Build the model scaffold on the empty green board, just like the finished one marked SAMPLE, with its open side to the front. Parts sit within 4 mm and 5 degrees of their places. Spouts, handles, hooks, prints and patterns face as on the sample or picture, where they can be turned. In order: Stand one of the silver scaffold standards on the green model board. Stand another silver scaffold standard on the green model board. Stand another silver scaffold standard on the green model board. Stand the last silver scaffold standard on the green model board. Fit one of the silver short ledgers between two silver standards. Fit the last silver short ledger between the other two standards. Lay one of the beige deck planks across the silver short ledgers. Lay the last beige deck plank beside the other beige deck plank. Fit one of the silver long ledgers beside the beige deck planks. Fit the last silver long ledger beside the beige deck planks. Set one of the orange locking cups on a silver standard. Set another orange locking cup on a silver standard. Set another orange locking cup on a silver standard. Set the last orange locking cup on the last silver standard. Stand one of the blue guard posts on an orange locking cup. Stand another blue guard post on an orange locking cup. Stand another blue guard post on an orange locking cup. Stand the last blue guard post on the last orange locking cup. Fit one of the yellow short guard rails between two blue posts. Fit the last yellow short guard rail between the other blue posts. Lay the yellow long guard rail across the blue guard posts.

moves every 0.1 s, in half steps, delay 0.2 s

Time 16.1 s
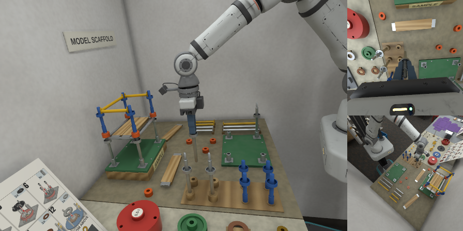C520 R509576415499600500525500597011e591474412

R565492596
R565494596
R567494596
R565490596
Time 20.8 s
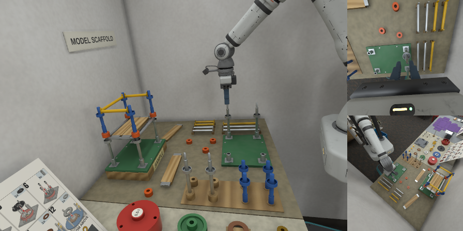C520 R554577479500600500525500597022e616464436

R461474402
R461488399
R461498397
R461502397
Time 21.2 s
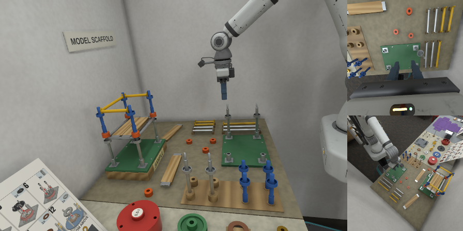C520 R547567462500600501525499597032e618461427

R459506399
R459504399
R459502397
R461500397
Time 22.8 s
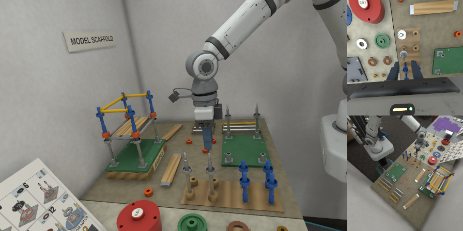C520 R516578385500600501525499597032e595472399

R500500500
hold
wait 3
R500510500
R500524502
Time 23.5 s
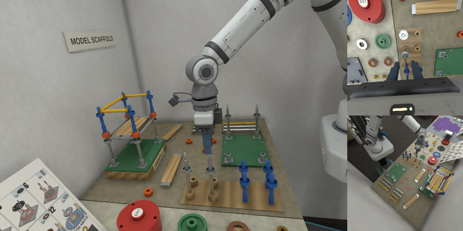C520 R516580384500600500525500597032e594473399

R500544502
R500558502
R502560500
R502550500
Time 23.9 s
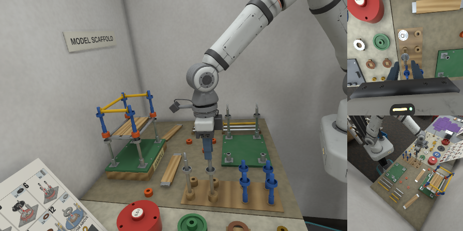C520 R516586384500600500525500597032e592474399

R500534500
R500520500
R500508500
hold
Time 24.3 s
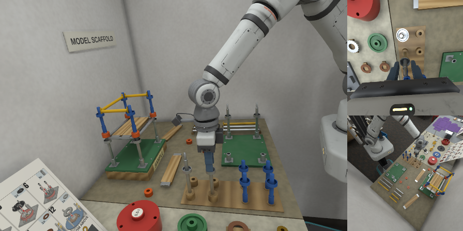C520 R516595384500600500525500597032e587478398

hold
R500498500500502500468
hold
hold
hold
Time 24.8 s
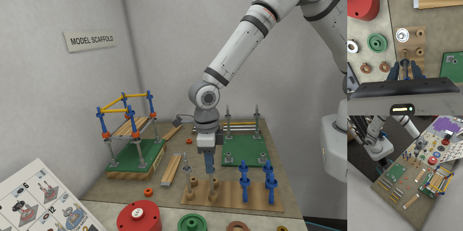C520 R516596384500600500525500597032e587479398

hold
hold
hold
hold
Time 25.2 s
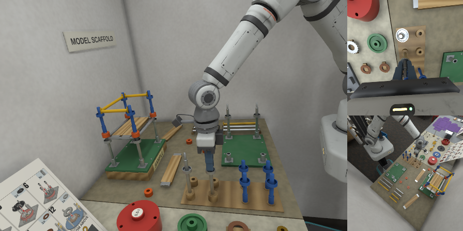C520 R516596384500600500526500597011e587479398

R500492500
R500478500
R502458502
R506444504
R523434514
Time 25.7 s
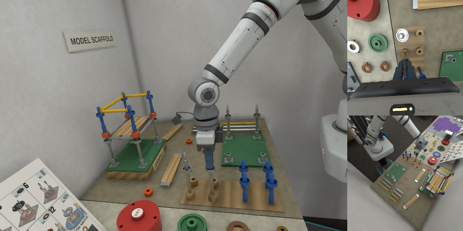C520 R516593384500600500526500597011e587478398

R546428531
R568434549
R584452560
R593474564
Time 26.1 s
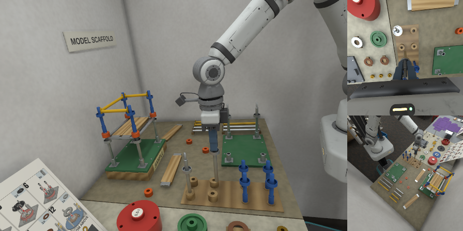C520 R522579389499600500526500597011e597471401

R595486566500500498500
R595490568
R597490569
R597494567
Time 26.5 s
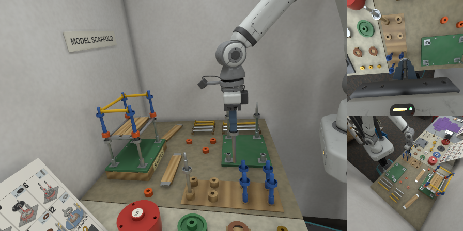C520 R542574402500600500526501597011e614461407

R597500567
R589514564
R580530557
R561538544
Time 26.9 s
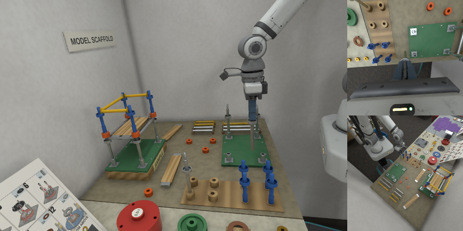C520 R562573416500600499526501597011e631456411

R538538527
R517528513
R506516506
R502506502
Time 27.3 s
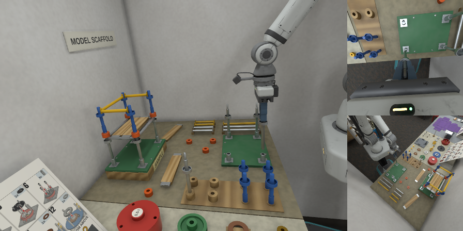C520 R573581424500600500526500597011e636455413

R500502500
hold
hold
hold
